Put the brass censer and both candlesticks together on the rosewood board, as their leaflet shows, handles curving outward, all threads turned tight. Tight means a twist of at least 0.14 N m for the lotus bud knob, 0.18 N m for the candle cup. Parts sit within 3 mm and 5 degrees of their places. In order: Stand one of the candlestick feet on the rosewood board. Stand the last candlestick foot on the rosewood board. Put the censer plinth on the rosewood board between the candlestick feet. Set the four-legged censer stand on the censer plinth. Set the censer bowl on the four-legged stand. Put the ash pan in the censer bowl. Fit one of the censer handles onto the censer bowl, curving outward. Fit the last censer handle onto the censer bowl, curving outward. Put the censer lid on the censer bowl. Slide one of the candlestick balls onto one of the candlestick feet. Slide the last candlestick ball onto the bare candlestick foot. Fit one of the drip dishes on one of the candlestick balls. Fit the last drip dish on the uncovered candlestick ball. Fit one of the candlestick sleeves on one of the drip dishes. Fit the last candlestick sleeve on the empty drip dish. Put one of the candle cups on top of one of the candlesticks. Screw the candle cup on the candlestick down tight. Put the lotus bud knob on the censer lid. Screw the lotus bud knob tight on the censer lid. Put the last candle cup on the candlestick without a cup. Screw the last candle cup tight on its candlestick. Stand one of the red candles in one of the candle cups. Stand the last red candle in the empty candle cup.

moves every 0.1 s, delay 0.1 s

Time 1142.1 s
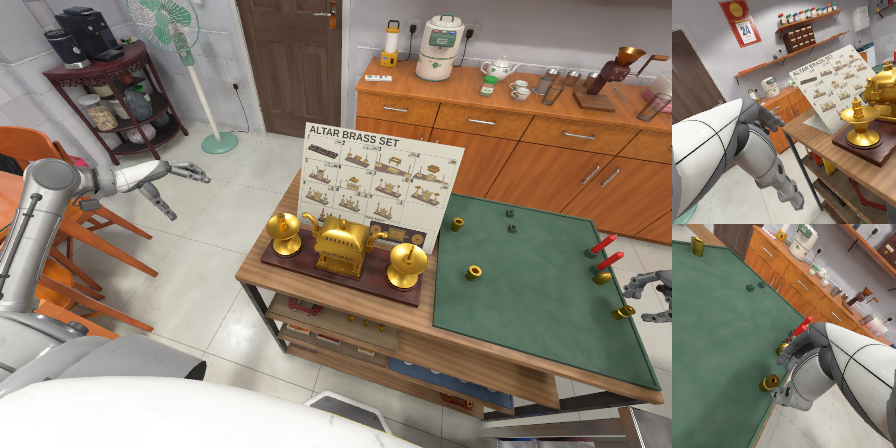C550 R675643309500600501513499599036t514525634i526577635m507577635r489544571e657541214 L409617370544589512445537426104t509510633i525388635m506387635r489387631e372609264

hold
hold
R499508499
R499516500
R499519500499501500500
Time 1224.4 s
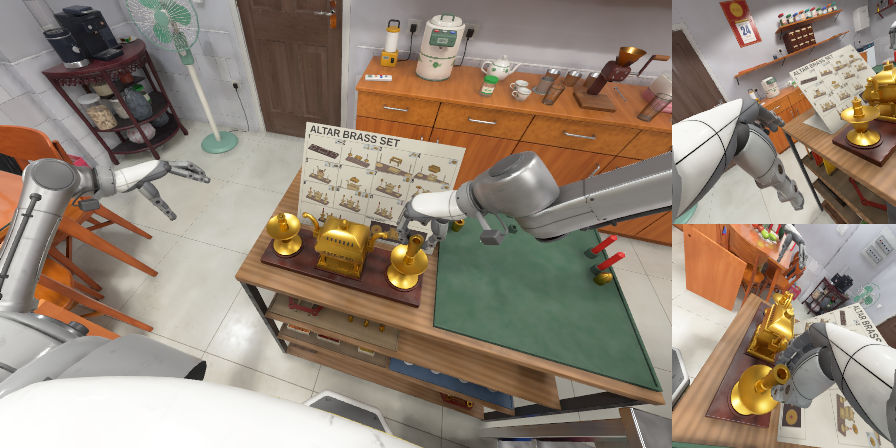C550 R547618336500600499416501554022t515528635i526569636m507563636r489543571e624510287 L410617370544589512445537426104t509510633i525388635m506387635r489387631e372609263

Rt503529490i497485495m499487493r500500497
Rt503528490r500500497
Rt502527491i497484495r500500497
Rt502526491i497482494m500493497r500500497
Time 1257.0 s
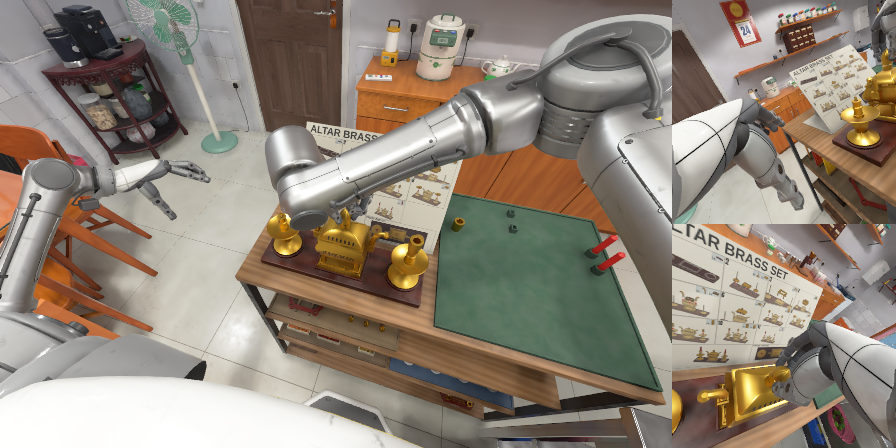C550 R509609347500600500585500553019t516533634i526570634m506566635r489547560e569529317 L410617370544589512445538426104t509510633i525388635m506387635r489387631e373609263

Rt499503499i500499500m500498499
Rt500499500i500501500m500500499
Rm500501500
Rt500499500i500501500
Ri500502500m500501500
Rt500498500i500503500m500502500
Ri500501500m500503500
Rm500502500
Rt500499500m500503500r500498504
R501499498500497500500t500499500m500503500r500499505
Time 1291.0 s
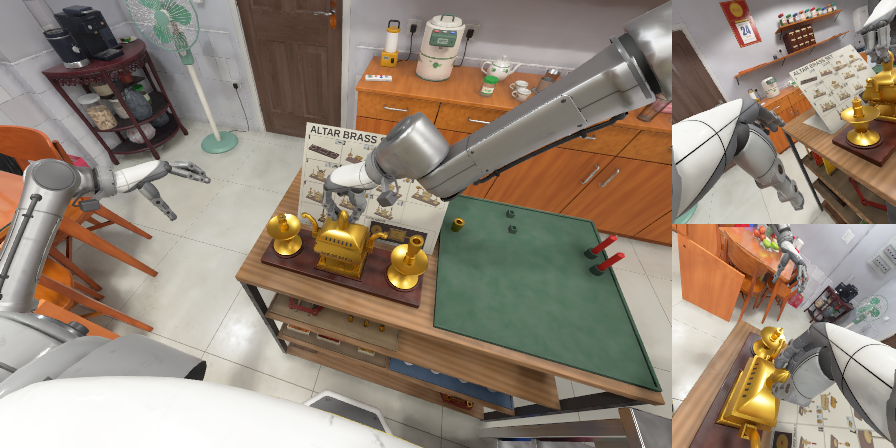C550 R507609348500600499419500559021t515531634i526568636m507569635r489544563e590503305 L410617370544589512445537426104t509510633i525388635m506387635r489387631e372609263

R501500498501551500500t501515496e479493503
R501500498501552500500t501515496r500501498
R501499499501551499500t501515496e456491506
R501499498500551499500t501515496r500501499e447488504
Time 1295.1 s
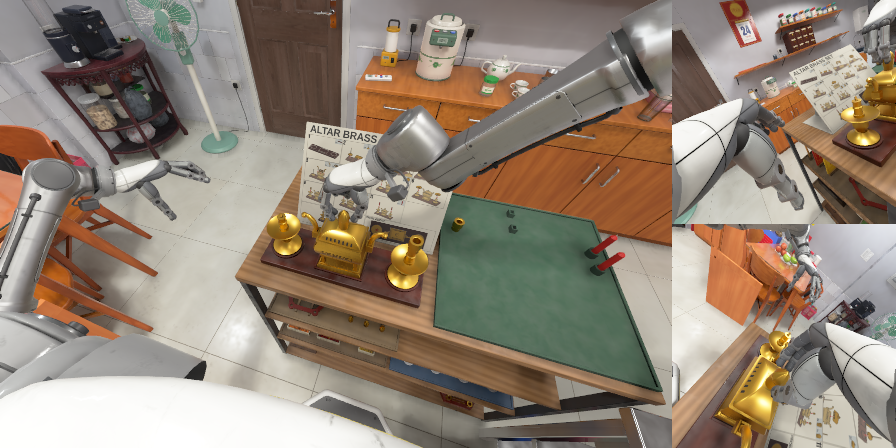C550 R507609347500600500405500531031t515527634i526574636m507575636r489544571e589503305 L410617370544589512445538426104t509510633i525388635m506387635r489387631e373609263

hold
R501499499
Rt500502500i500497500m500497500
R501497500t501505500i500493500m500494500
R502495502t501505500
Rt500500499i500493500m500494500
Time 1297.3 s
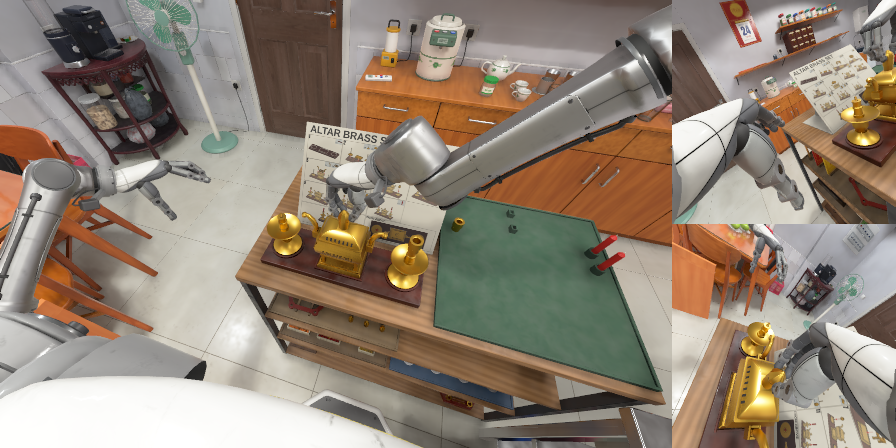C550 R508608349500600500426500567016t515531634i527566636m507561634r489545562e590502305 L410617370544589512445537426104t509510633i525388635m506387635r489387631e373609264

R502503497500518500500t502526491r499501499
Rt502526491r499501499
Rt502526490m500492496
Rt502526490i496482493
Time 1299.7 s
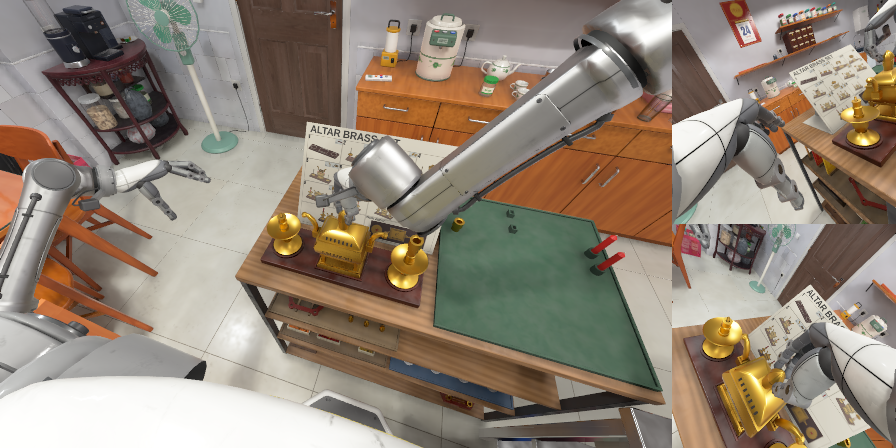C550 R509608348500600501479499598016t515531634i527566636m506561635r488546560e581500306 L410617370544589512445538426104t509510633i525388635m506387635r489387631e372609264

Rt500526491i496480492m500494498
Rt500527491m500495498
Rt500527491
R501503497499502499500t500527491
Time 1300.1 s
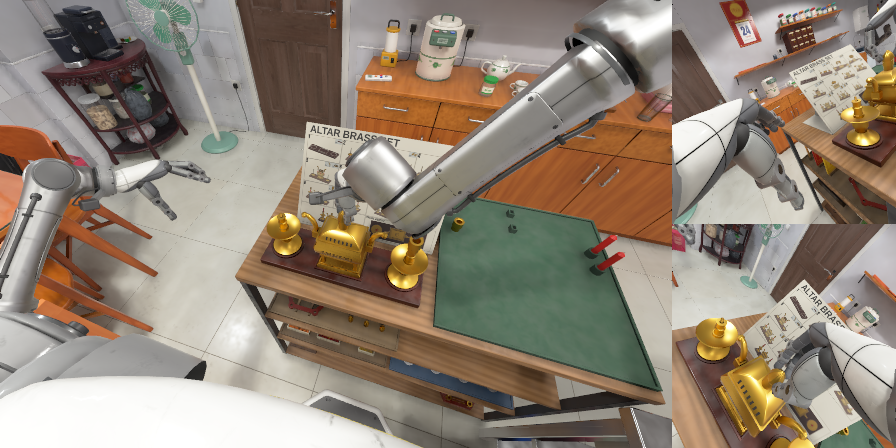C550 R509608348500600501485499599016t515531634i527566636m507561635r488546560e578499306 L410617370544589512445537426104t509510633i525388635m506387635r489387631e372609264

R501503497499508499500t500527490e487498502
R500503497500513500500t500526491
R500503497500510500500t500527490
Rt500527490
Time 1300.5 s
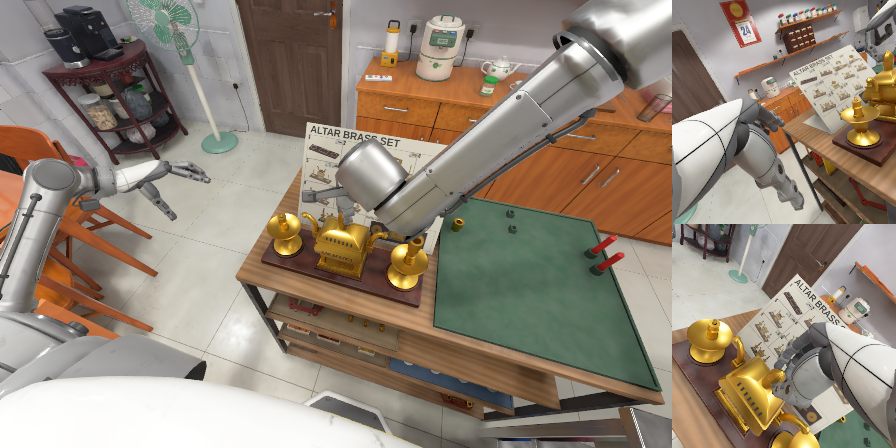C550 R509608348500600501496499600016t515531634i527566636m507561635r488546560e576499307 L410617370544589512445538426104t509510633i525388635m506387635r489387631e373609264

R500503497t500527490
R500503497t500526491
R500503497500502500500t500526491i496479492m500496499
R500503497499508500500t500526491m500497499
R499503497499512500500t500526490i495479491e482499502
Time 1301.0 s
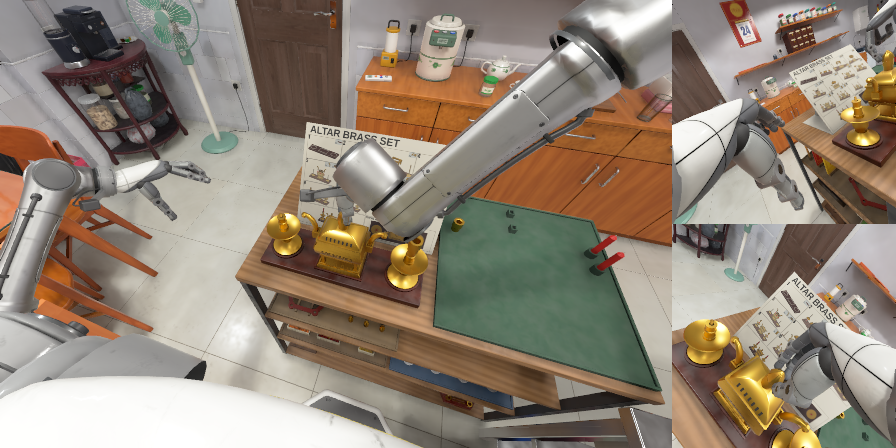C550 R509608348500600501498499600016t515531634i527566636m507560634r488546560e575498307 L410617370544589512445538426104t509510633i525388635m506387635r489387631e373609264

R499503497500509500500t500526490
Rt500526490m500498499
R500503497499502500500t500526491
Rt500526491
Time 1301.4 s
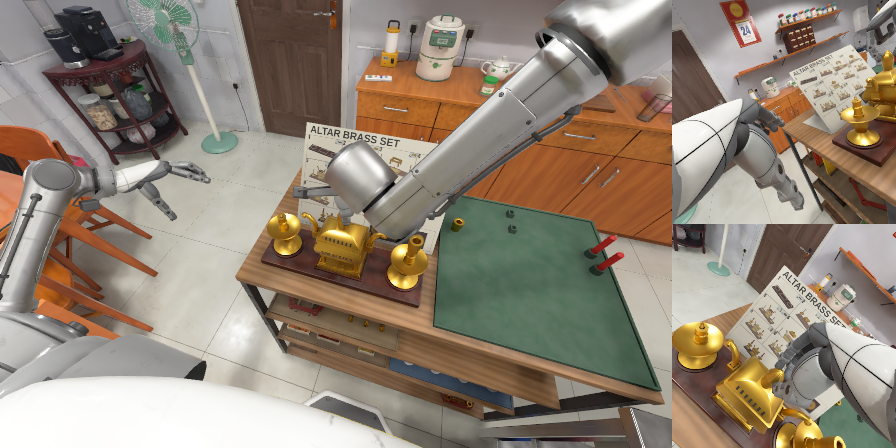C550 R509609348500600501509499600015t516532633i525567636m507559634r488546560e571498307 L410617370544589512445538426104t509510633i525388635m506387635r489387631e373609264

Rt500525491m500499500
R499503497t500519494i498483494
Rt500507499i499494499
Rt500499500i499500500m500500499
Ri499501500m500501500
hold
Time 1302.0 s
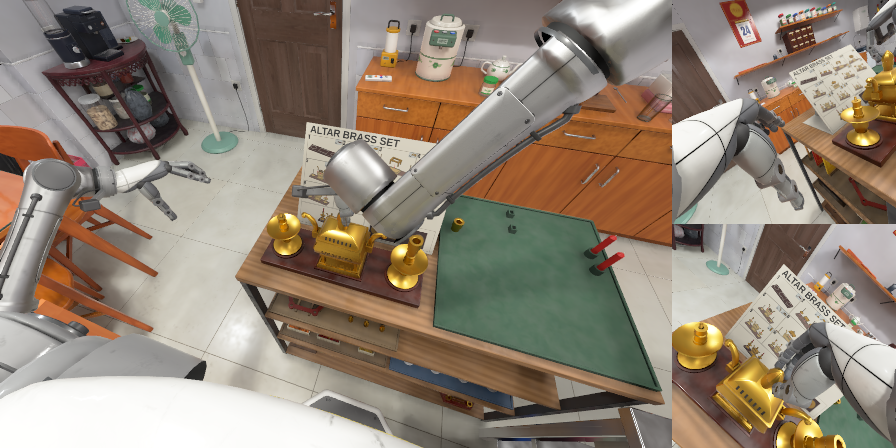C550 R509609348500600500510500599017t515531634i525568636m507559634r488546560e571498307 L410617370544589512445537426104t509510633i525388635m506387635r489387631e372609264

Rt500500499i500500499m500502500
Rt500498499i500502499m500504500
Rt499494500i500506499m500511501r500499503
Rt499494501i500506499m500516501r500499506
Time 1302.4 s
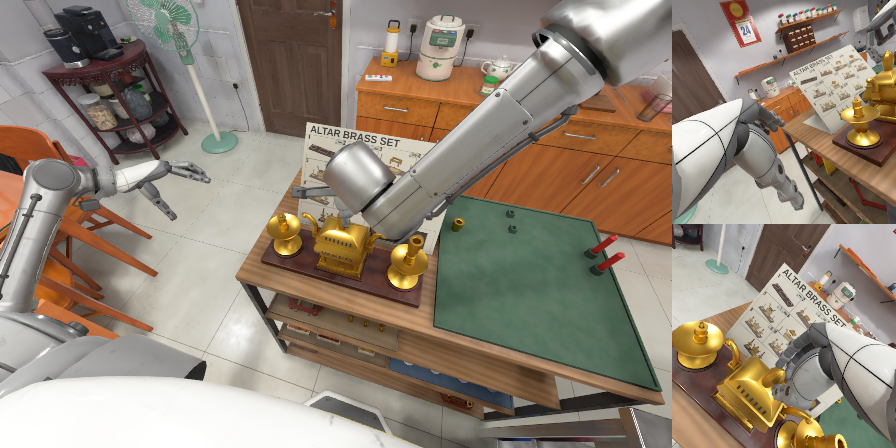C550 R509609347500600500510500599021t515529633i525570636m507561634r488546560e570498307 L410617370544589512445537426104t509510633i525388635m506387635r489387631e373609263

Rt499497501i500503500m500514501
R501499498500498500500t500501501m500505501r501499506
R501499499500489500500t501503500m500499500r501499505
R501499500500479500500i501499500m500497500r501498505
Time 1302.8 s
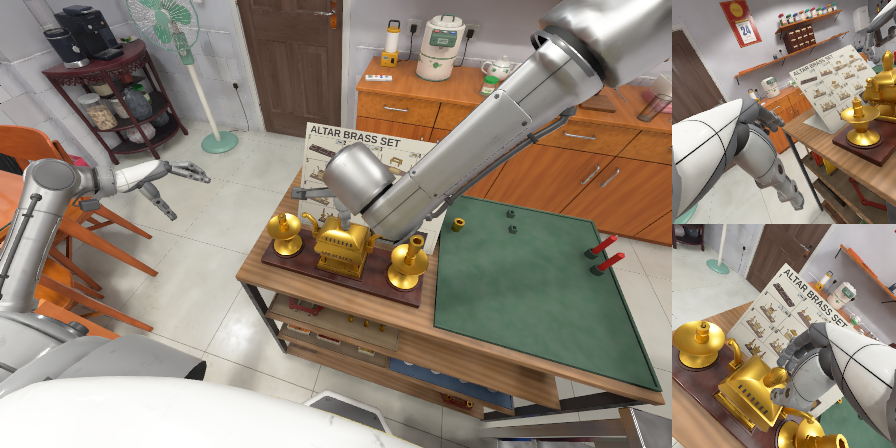C550 R509609347500600500509500600036t514524634i525575635m507577635r489545566e571498307 L410617370544589512445538426104t509510633i525388635m506387635r489387631e373609263

R501499500500468500500t500502500r500499503e530507498
R501499500500458500500
R501499500500454501500e535510496
R500499501500453501500
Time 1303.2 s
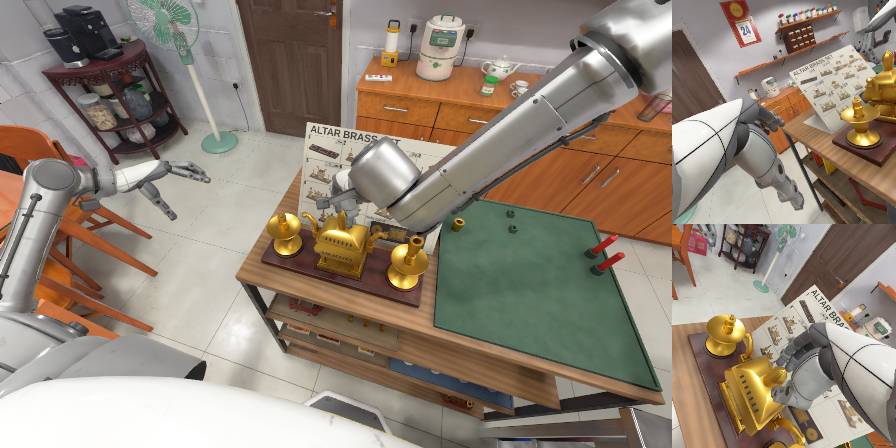C550 R508609348501600500466501594031t515527634i526574635m507574635r489543571e582500306 L410617370544589512445538426104t509510633i525388635m506387635r489387631e373609263

R500499500500453501500
R500499500500455501500
R500499500499462501500
R500499499499471501500
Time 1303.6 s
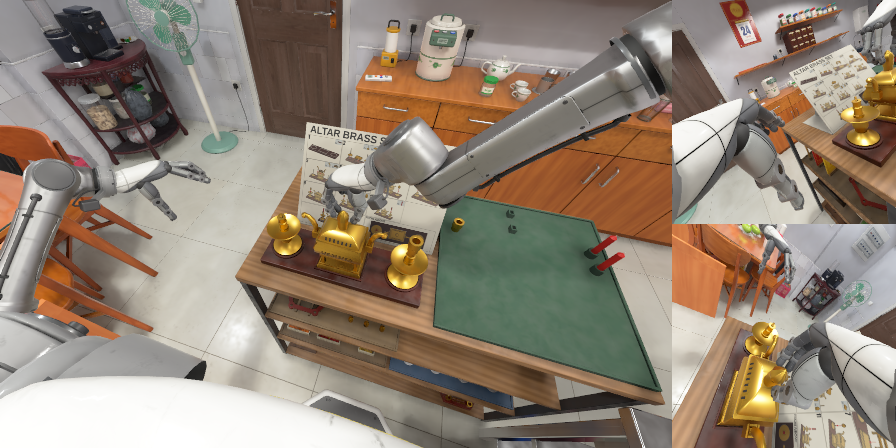C550 R508609348501600501415500552031t515527634i526574635m507574635r489543571e589503305 L410617370544589512445538426104t509510633i525388635m506387635r489387631e372609263

R500499499499484501500
R501499498
hold
hold
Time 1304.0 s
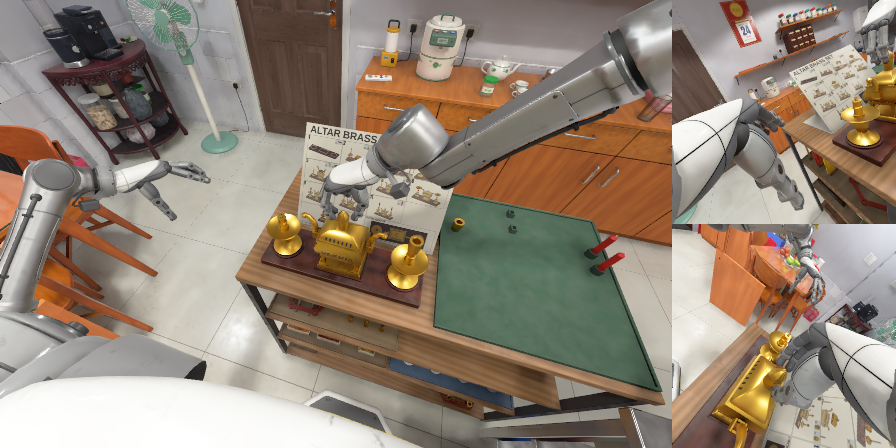C550 R508609348500600500404500527031t515527634i526574635m507574635r489543571e588504306 L410617370544589512445537426104t509510633i525388635m506387635r489387631e373609263

hold
hold
R500498499t500503500i500497500m500497500
R501496498t501504500i500495500m500495500
Rt501504500m500495500
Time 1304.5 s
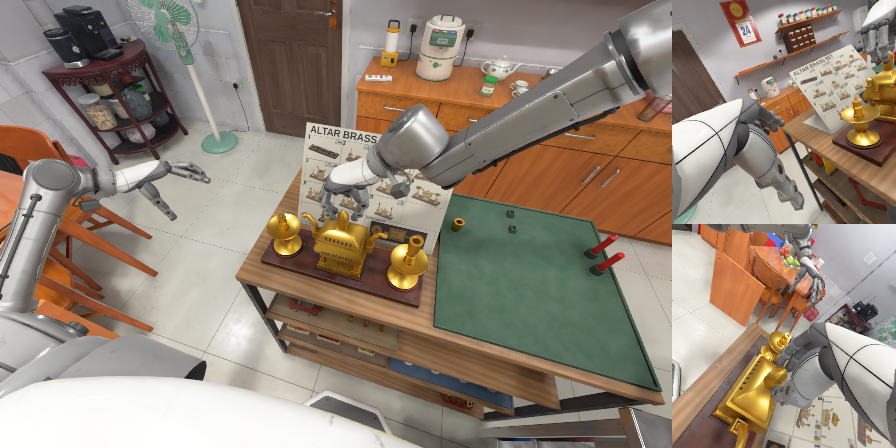C550 R508609348500600500404500527030t515528634i526574635m507574635r489543571e588503306 L410617370544589512445537426104t509510633i525388635m506387635r489387631e373609263

Rt501504500i499495500m500495500
Rt501504500i499500500m500495500
Rt500501500m500495500
Rt500504499i500496499m500498499
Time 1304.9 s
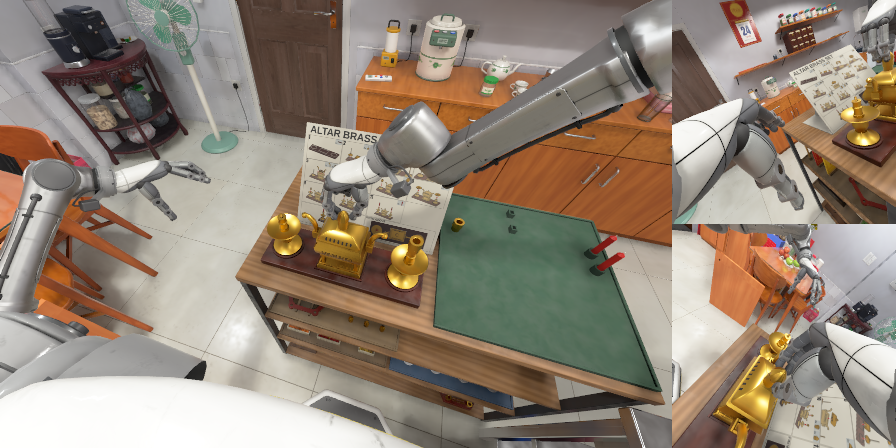C550 R508609348500600500404500528021t515532634i526571636m507568635r489543571e588503305 L410617370544589512445538426104t509510633i525388635m506387635r489387631e373609263

R501501499t501514496i499490498m500494497r500500497
R501502498t502520494i498487497m500492496
R501502498500502500500t502521493i498487496m499491496r500500497
R501503498500514500500t502523492i498486496m499491496r500500497
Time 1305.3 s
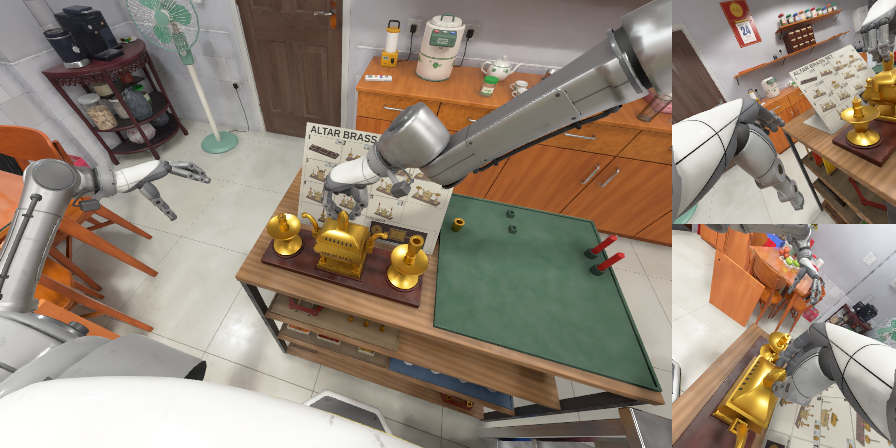C550 R508609348500600500404500528018t516533634i526570636m507566635r489543569e588503305 L410617370544589512445538426104t509510633i525388635m506387635r489387631e373609263

R502502498500525500500t502525491i498485495m499490496r500500497
R502502497500520500500t502527490i497484495r500500497
Rt502526490m500495498r500501497
Rt502525490i496482494m500498499r500501497
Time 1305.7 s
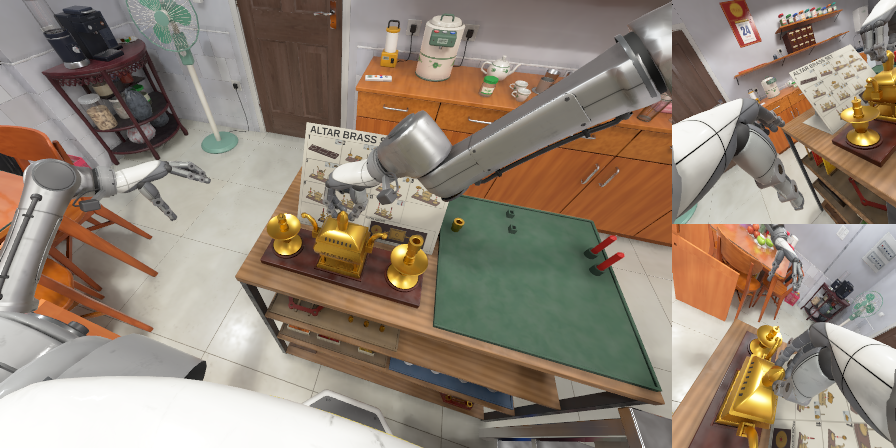C550 R508609348500600500414500551014t516535634i527571636m506559632r489544565e590503305 L410617370544589512445537426104t509510633i525388635m506387635r489387631e372609263

Rt502525490r500501497
Rt502525491m500499500r500501497
R499503497t502525491i497481494
R499503497500502500500t502525490r500501499
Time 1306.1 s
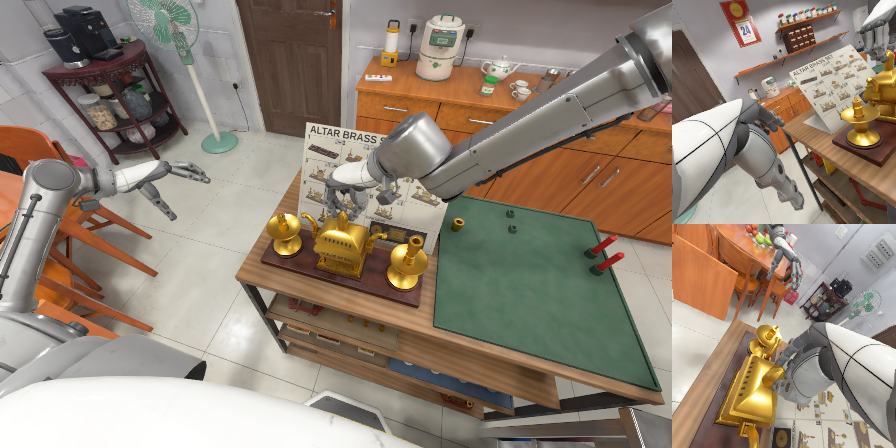C550 R508609348500600500414500551014t516535634i526571636m506560632r489545561e590503304 L410617370544589512445537426104t509510633i525388635m506387635r489387631e372609263

R500503497500508500500t502525490r500501499
R500503497500512500500t502525490
R499503496500509500500t501525490i496481493
Rt501524490m501500500
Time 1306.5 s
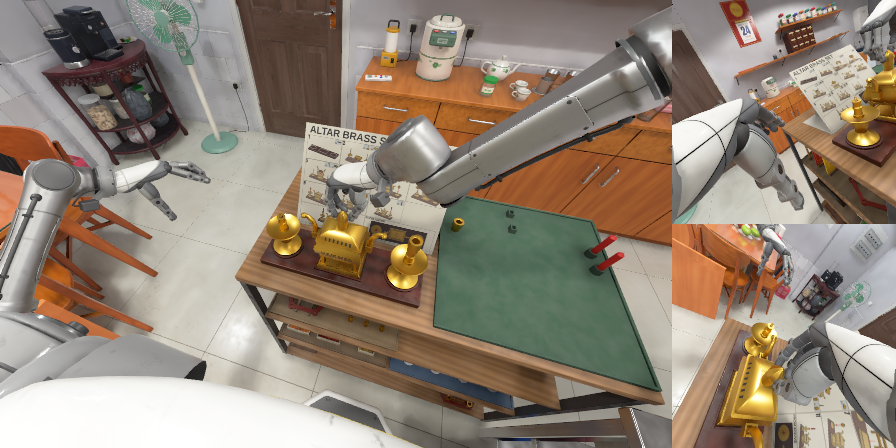C550 R508609349500600500420500560013t516536633i528571636m506559633r489546560e591503305 L410617370544589512445537426104t509510633i525388635m506387635r489387631e372609263

Rt501524490
Rt501524490i495480493
Rt501518493i496485495
Rt500506498i499495499
Rt500500501i501500500
Rt500500501i501501500m500501500
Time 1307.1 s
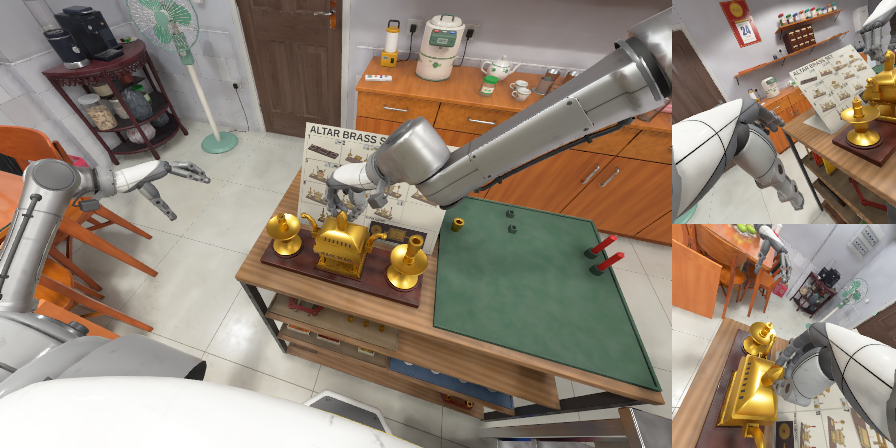C550 R508609348500600500421500561014t516535633i527571636m507559632r489546560e591503305 L410617370544589512445537426104t509510633i525388635m506387635r489387631e372609263

Rt500501500m500502500
Rt500501499i500501500m500503501
Rt500499499i500503500m500506502
Rt499496499i500505500m500513503r500499503
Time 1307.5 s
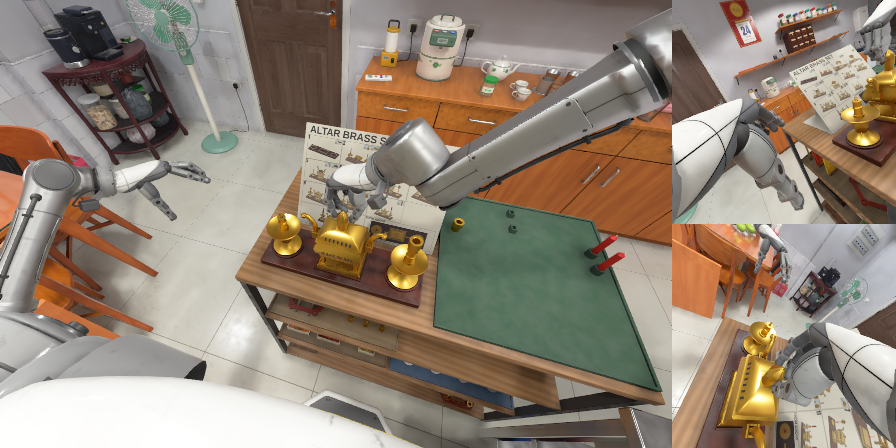C550 R508609348500600500421500561017t516532634i528573636m506559631r489546560e591504305 L410617370544589512445537426104t509510633i525388635m506387635r489387631e372609263

Rt499495500i499503500m500517504r500498506
Ri498500500m500516503r500498508
Ri498498500m500506502r500498507
Rt500500501m500499500r500499505
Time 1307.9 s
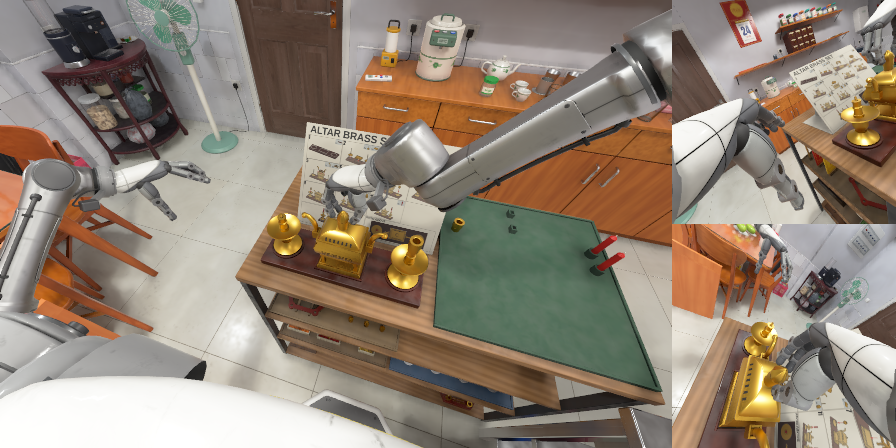C550 R508610348500600500421500561033t515527634i526576636m506578635r489544567e591504305 L410617370544589512445538426104t509510633i525388635m506387635r489387631e373609263

hold
hold
Rr500500501
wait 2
R501497499t501504500i500495500m500497500
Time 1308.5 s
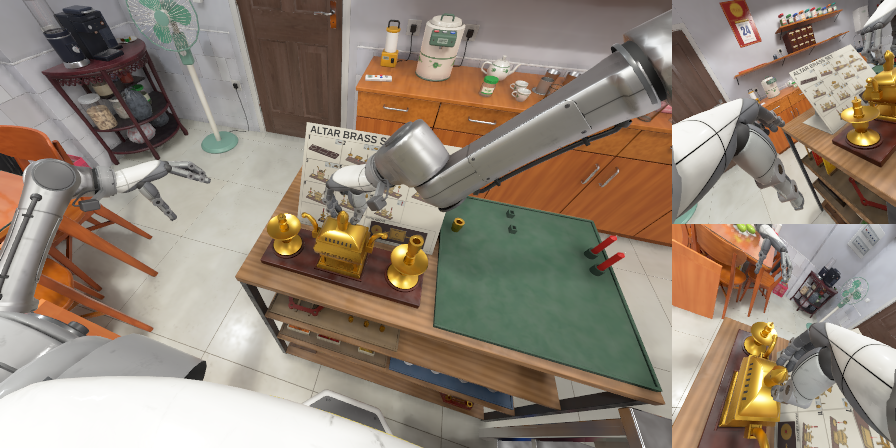C550 R508610348500600500421500561031t515528634i525575636m506575635r489543571e591504305 L410617370544589512445538426104t509510633i525388635m506387635r489387631e373609263

R501495499t501505500i500494500m500495500
R501496498t501505500i500493500
R501498498t501504500i500498499m500495500
Rt500500499i500499499m500495500
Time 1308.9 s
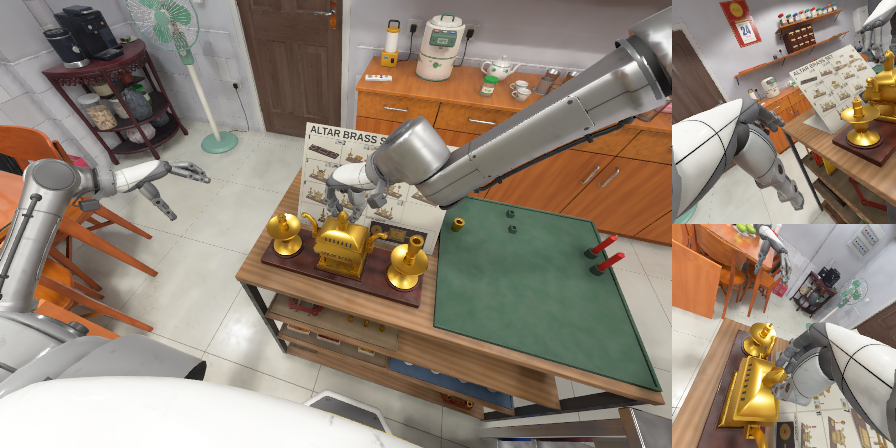C550 R508609348500600500421500561024t515531635i526572636m506571635r489543571e591503304 L410617370544589512445538426104t509510633i525388635m506387635r489387631e373609263

Rm500495500
Rt500499500m500495500
R501500498m500495500
R501502498t500504499i499496499m500498499
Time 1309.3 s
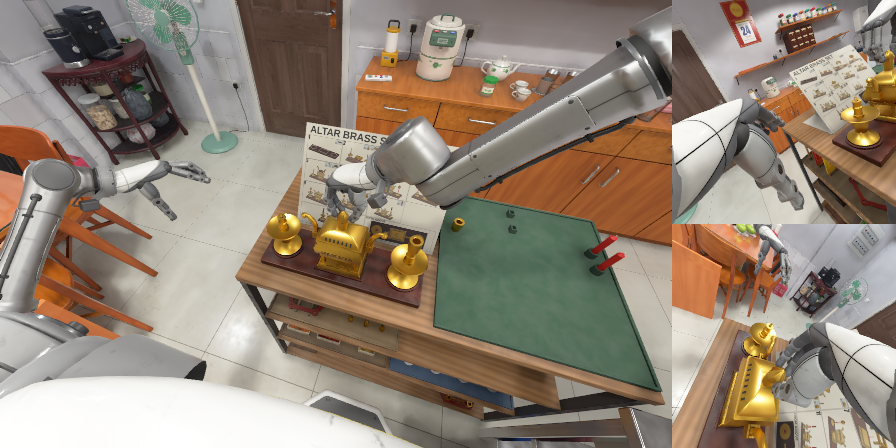C550 R508609348500600500421500561021t515531634i526572636m506565636r489543571e591503304 L410617370544589512445537426104t509510633i525388635m506387635r489387631e373609263

R501502498500503500500t501514496i499491498m500495497r500501498
R501502498500515500500t502523492i498487496m500490494r500500497e492498502
R502501497500525500500t502526490i498485495m500488494r500500497
R501501497500520500500t502526491i497484495r500500497
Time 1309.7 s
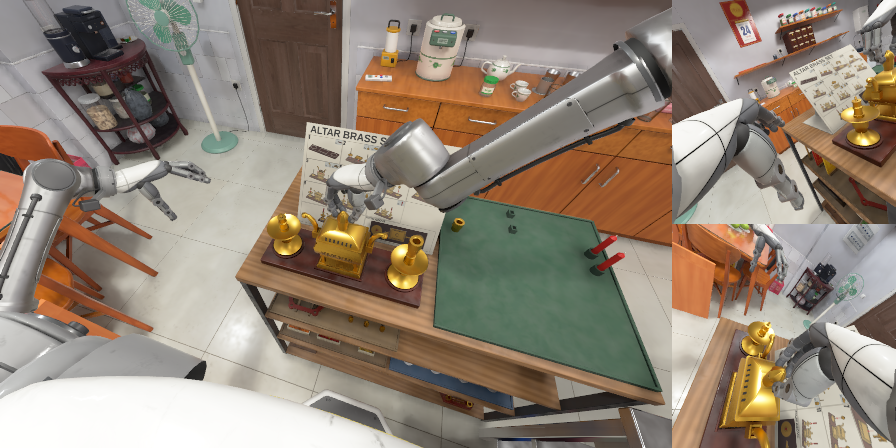C550 R508609348500600500427500568017t516533633i526571636m506563634r489544570e590503304 L410617370544589512445537426104t509510633i525388635m506387635r489387631e372609263

Rt502525491i497483495m500494498r500500497
Rt502524491i497482494m500499500r500500497
Rt502524491r500500497
Rt501518494i498486496m500499500
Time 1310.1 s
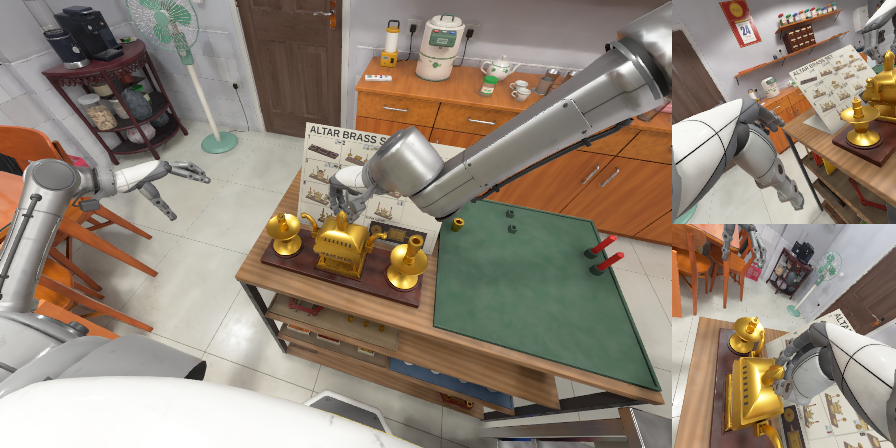C550 R509609348500600500440500580012t516536633i526571636m507557631r489543566e588502305 L410617370544589512445537426104t509510633i525388635m506387635r489387631e372609263

Rt500506498i499495499m500499500r500500501
Rt500499500i500501500m500500499
Rm500501500
Ri500501500
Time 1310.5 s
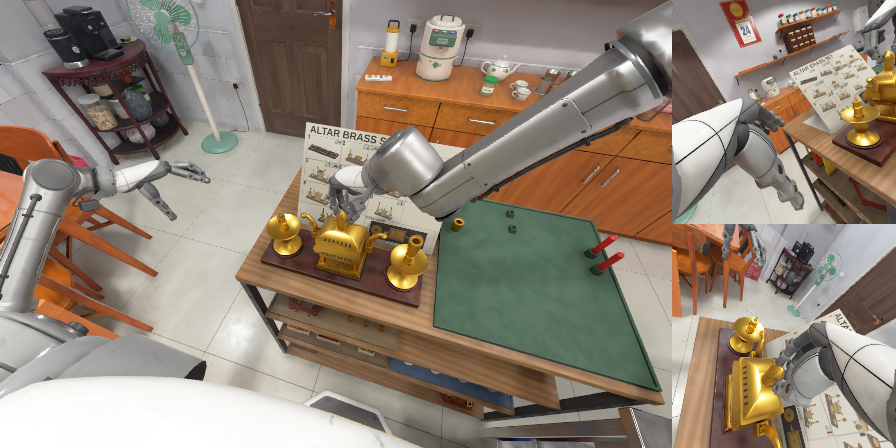C550 R509609348500600500440500580015t516534633i526572636m507557631r489543566e588502305 L410617370544589512445537426104t509510633i525388635m506387635r489387631e372609263

Rt500500499i500501500m500502501
Rt500498500i500503500m500505501
Rt499495500i500504500m501512503r500500502
Rt499494501i500503500m501519504r500500504
Rt499496501i500500499m501519504r500500504
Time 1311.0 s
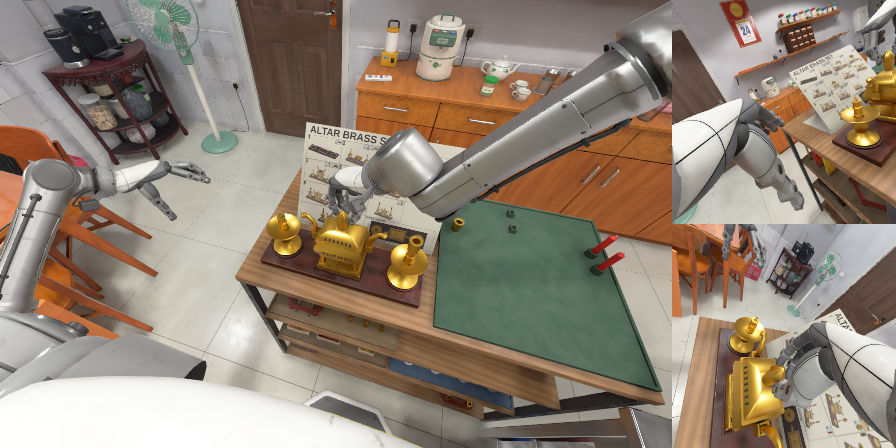C550 R508609348500600500440500580021t515531633i526575636m506561632r489543566e588502305 L410617370544589512445537426104t509510633i525388635m506387635r489387631e372609263

R500499498500497500500i500498499m500512502r500500503
R501499499500483500500i500498500m500501501r500500502
R500499500500468500500m499496500
R500499501500460500500
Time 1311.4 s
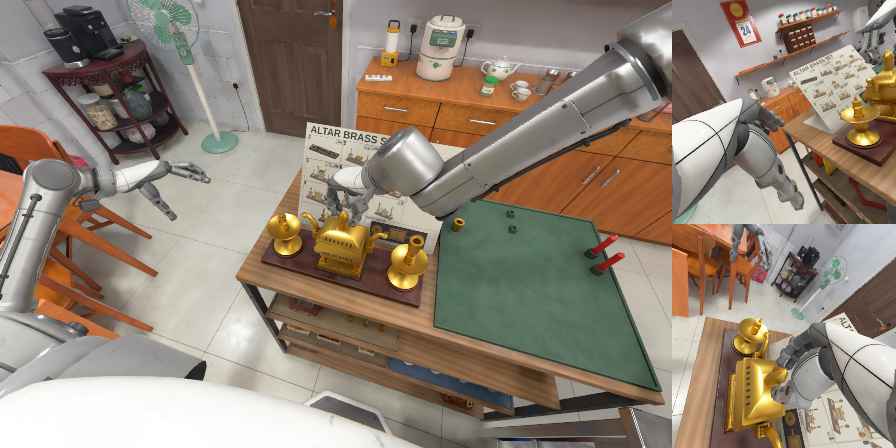C550 R508610348500600500432500573034t515527634i526575635m507579635r489543571e590503305 L410617370544589512445538426104t509510633i525388635m506387635r489387631e373609263

R500499500500462500500
R501499499500475501500m500499500
hold
hold
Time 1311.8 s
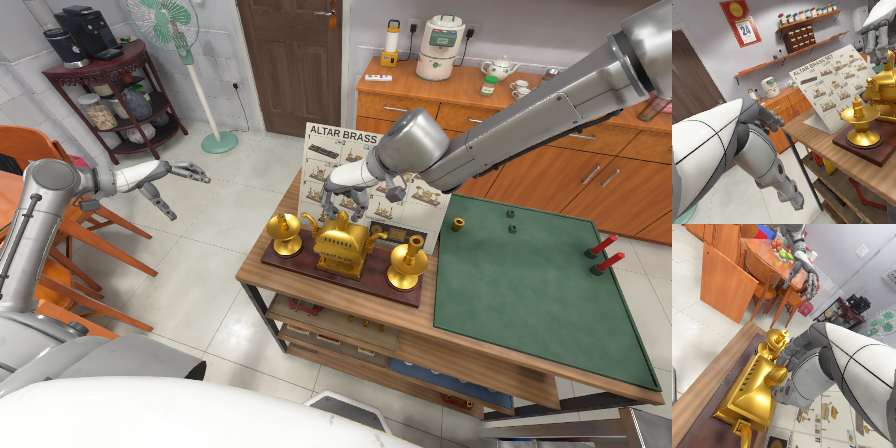C550 R508610348500600501405500532032t515527634i526574636m506575635r489543571e589504305 L410618370544589512445537426104t509510633i525388635m506387635r489387631e373609263

hold
R500497499t501503500i500496500m500497500
R499495499t501505500i500494500m500495500
Ri500494500m500495500
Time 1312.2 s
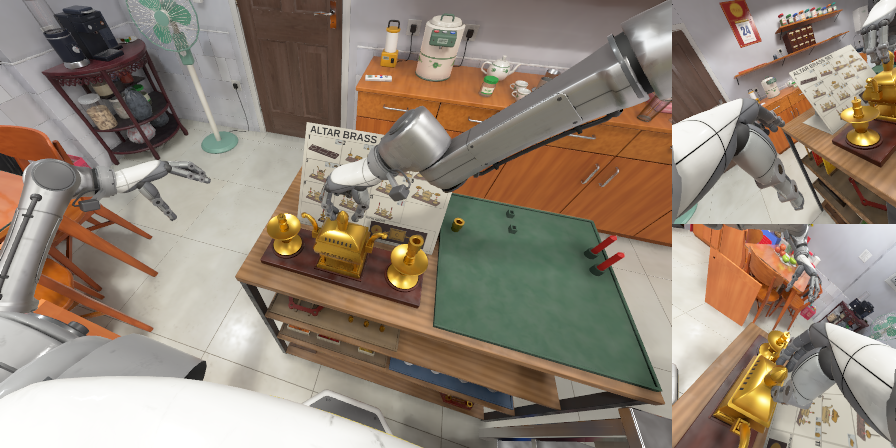C550 R508609348500600500405500531030t515527634i526574636m507574635r489543571e589504305 L410617370544589512445537426104t509510633i525388635m506387635r489387631e372609263

Rt501504500i499500500m500495500
Rt500501500m500495500
Rt500499500m500495500
Rm500495500
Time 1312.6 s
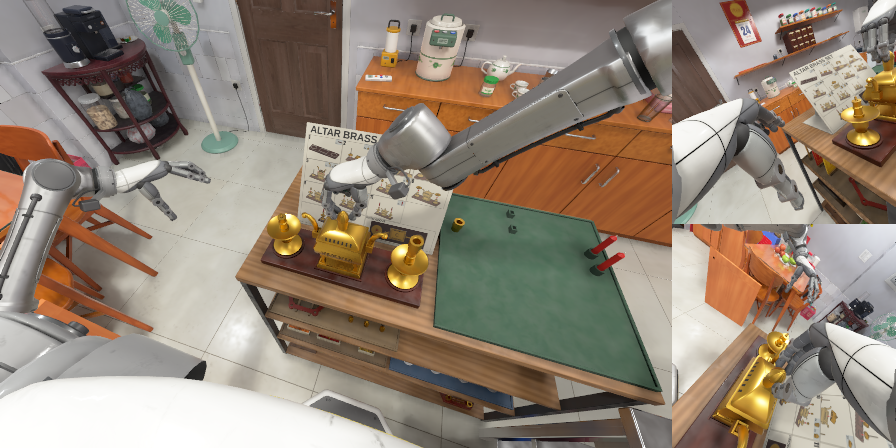C550 R508608348500600500405500531022t515531634i525572636m507567635r489543571e589503305 L410617370544589512445538426104t509510633i525388635m506387635r489387631e373609263

R500500499t500505499i500495499m500498499
R500502498t501513497i500492498m500495497r500500497
R501502498500502500500t501515496i499492498m500495497
R502502498500514500500t501517495i499492498m500494497r500500497
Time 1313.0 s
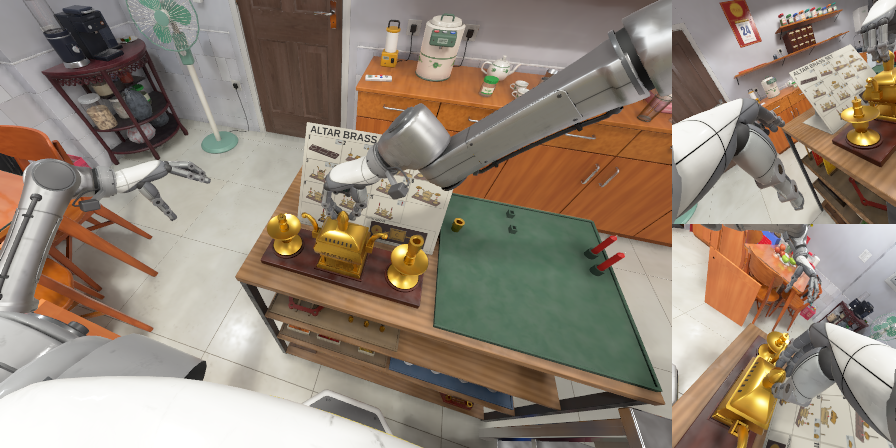C550 R507609348500600500405500531020t515531634i526570636m507565635r489543571e589503305 L410617370544589512445538426104t509510633i525388635m506387635r489387631e373609263

R502502498500525500500t502518494i499491497m500493497r500500497
R502501497500520500500t502521494i498489497m499492497r500500497
Rt502523492i498487496r500500497
R499501497t502524491i497484495r500501497
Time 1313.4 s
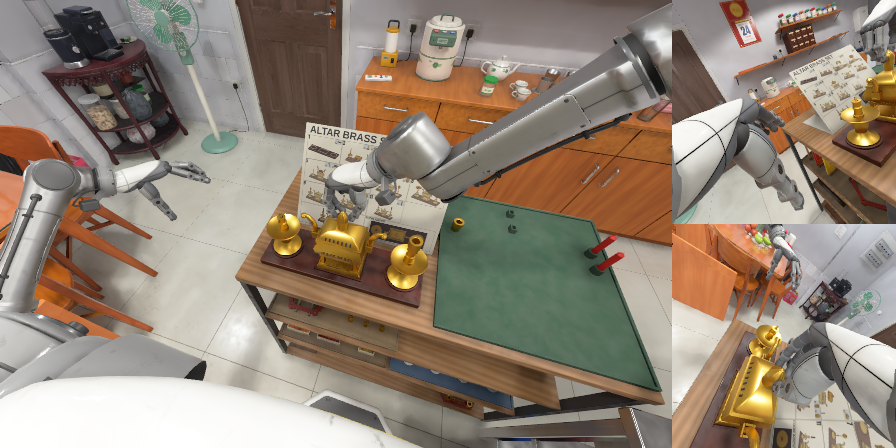C550 R508609348500600500416500554014t516535633i526571636m506559633r489543566e591503305 L410617370544589512445537426104t509510633i525388635m506387635r489387631e372609263

Rt502525490i497483494r500501497
Rt501519493i497487496m500499499r500500498
Rt500506498i499495499m501500500r500499501
Rt500499500i501500500m500501500r500499502
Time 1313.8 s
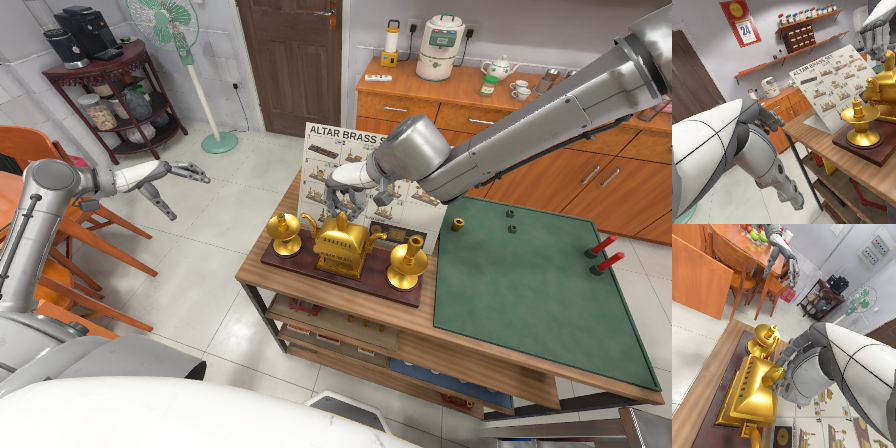C550 R508609348500600500416500554013t516535633i526571636m506558632r489544563e590503305 L410617370544589512445537426104t509510633i525388635m506387635r489387631e372609263

R499501497500501500500t500499500i500501500
Ri500501500m500502501
R500501497500500500500t500499500i500501500m500503501
Rt500498500i500503500m500505501
Rt499495500i500504500m500512502r500500502
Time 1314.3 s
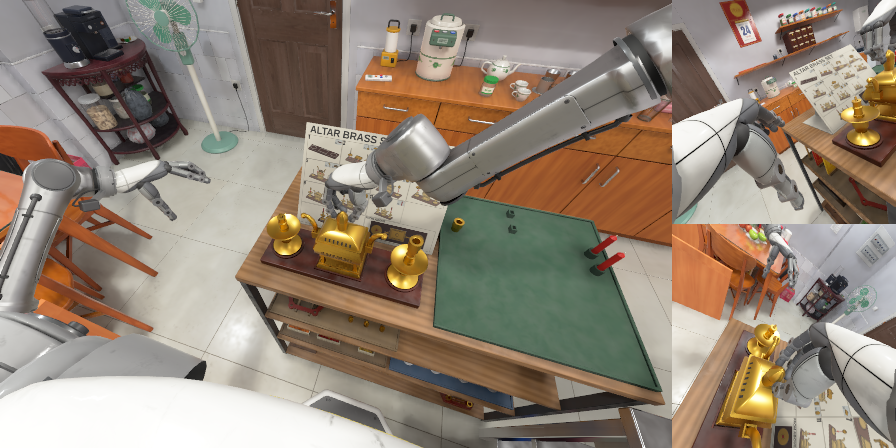C550 R508609348500600500416500554017t516532634i527573636m506558632r489543565e590503305 L410617370544589512445537426104t509510633i525388635m506387635r489387631e372609263

Rt499494500m501517503r500500504
Rt499496501i499500500m501517503r500500505
Rt500500501i499498500m501507502r500500504
Rm500500501r500500503
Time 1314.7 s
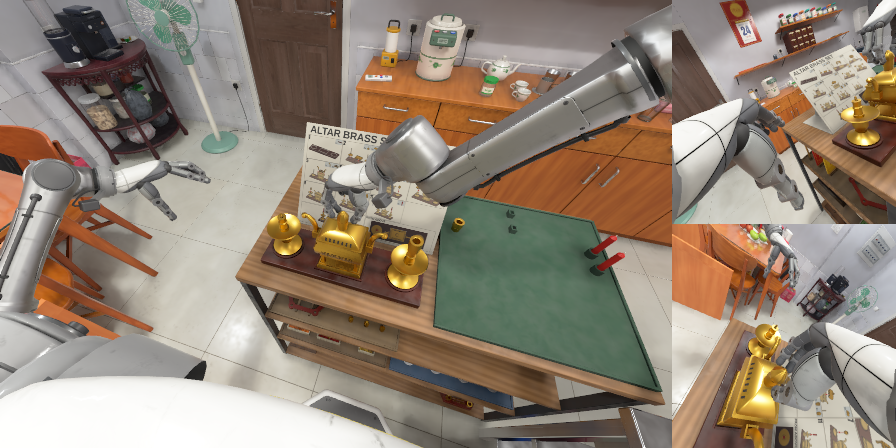C550 R508610348500600500416500554033t515526634i526576636m506575635r489543568e591503305 L410617370544589512445538426104t509510633i525388635m506387635r489387631e373609263

Rt500501500m500496500
hold
hold
R500497498t501505500i500495500m500497500
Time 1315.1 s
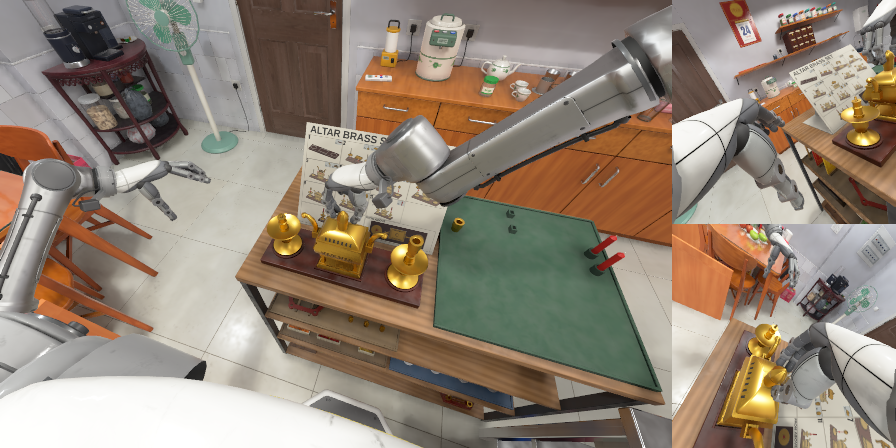C550 R508610348500600500416500554031t515527634i526574636m507575635r489543571e591504305 L410617370544589512445537426104t509510633i525388635m506387635r489387631e373609263

R501496498i500494500m500495500
Rt501505500i500493500m500495500
Rt501505500i500498499m500495500
Rt500500499m500495500
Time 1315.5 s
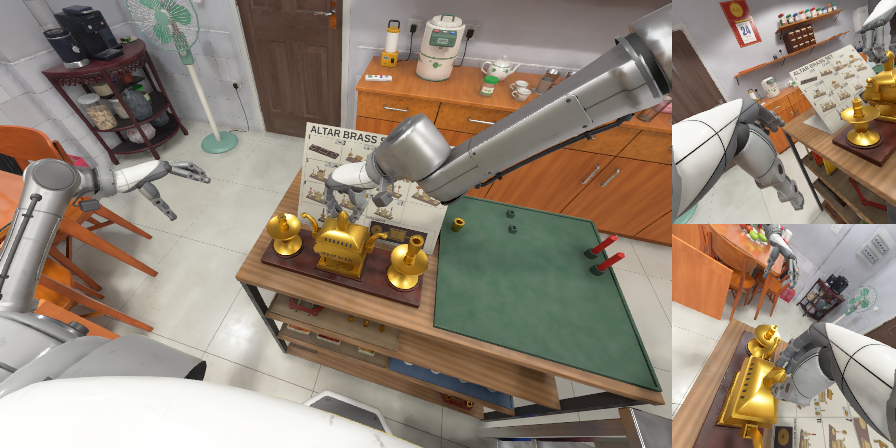C550 R508609348500600500416500554024t515531635i526571636m507570635r489543571e591503304 L410617370544589512445538426104t509510633i525388635m506387635r489387631e373609263

Rm500495500
Rt500502499m500499499
R500500499t501513497i499493498m500496497r500500499
R500501498t502522494i498489497m500493496r500500497
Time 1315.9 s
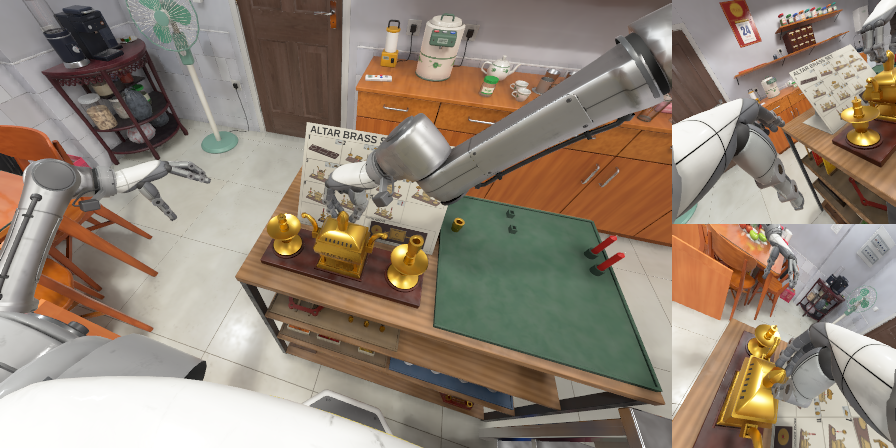C550 R508609348500600500416500554022t515531634i526571636m507566636r489543571e591503304 L410617370544589512445537426104t509510633i525388635m506387635r489387631e373609263

R501502498500502500500t502522494i498489497m500492497
R501502498500514500500t502524492i498487496r500500497
R501502498500525500500t502525491i498485496m499492497r500500497e494500502
R501502498500520500500t503528489i497484495m499491496r500500497
